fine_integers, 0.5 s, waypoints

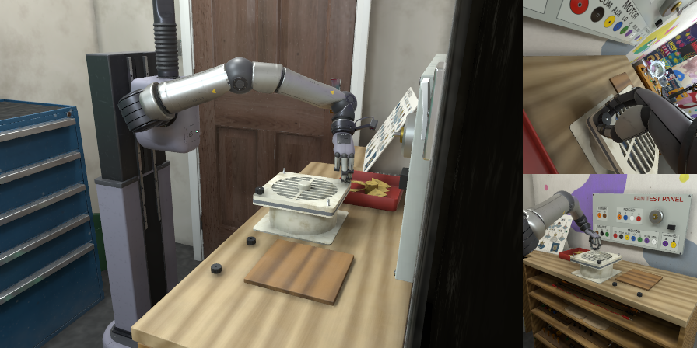R 601 -21 107, 0 0 -100, 24 -97 0, 15, tips 8 25 104, 20 51 104, 6 54 105, -9 34 52. Base. Camera 778 -1035 463, -36 87 -33, 92 38 0
60066,-2130,10733,-31166,-3722,-80,1505,843,2487,10365,1951,5123,10448,569,5381,10483,-859,3361,5172,0,0,0

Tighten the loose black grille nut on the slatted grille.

59937,-2021,10751,-31379,-159,-62,22,1643,3787,9966,1950,4722,10349,435,4476,10142,-859,3462,4850,6,19,2
